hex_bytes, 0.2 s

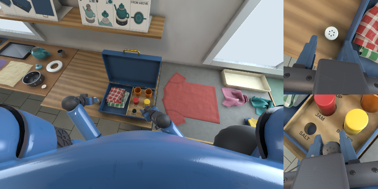R 18 698 237, -40 74 53, 79 -1 61, 35. L -360 673 298, -2 88 47, 100 0 5, 53. Base. Head 0 63. Camera 783, 0 89 45, 100 0 0

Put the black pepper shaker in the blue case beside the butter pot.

7F58048238128097FDAC78008008008008008006F5800800800800800
